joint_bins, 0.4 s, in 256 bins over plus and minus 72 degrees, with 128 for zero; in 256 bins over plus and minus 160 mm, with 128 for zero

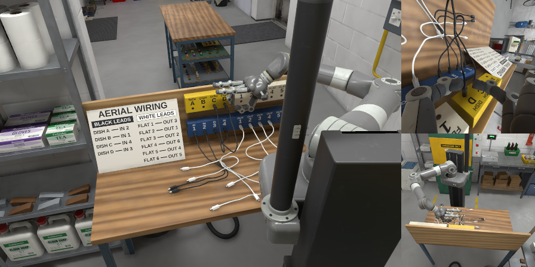R joints 46 94 90 99 -72 70 -82, 586 246 246, -14 75 -64, -17 62 76, 17, tips 0 -21 158, 30 124 157, 0 19 160, -30 123 159. Torso joints 882. Base. Camera -558 301 944, 80 7 -59, 5 -100 -4

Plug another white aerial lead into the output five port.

106 107 124 126 121 153 104 28 128 128 128 128 128 128 128 128 128 128 128 128 128 128 128 128
